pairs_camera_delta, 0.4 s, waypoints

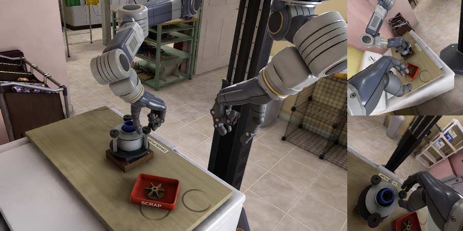R -78 34 783, -7 87 50, 74 -29 61, 28, tips 15 25 124, 24 68 125, 6 68 125, -10 40 66, -22 39 59. L 123 34 553, -8 87 49, 70 40 -59, 29, tips 15 -24 124, 24 -69 125, 6 -69 125, -10 -40 66, -21 -40 59. Base. Camera 567, 7 -87 -49

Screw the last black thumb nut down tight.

R: position x=+1 y=+0 z=+0 rotation rx=-0.4 ry=+6.8 rz=+4.0 grip=-11 thumb thumb_x=+0 thumb_y=+5 thumb_z=+0 index index_x=+0 index_y=-5 index_z=+0 middle middle_x=+0 middle_y=-5 middle_z=+0 ring ring_x=+0 ring_y=+0 ring_z=+0 little little_x=+0 little_y=+0 little_z=+0 | L: position x=+1 y=+1 z=-1 rotation rx=+0.0 ry=+0.0 rz=+0.0 grip=-1 thumb thumb_x=+0 thumb_y=+0 thumb_z=+0 index index_x=+1 index_y=-1 index_z=+0 middle middle_x=+0 middle_y=+0 middle_z=+0 little little_x=+0 little_y=+0 little_z=+0 | base forward=+0 left=+0 turn_left=+0.0
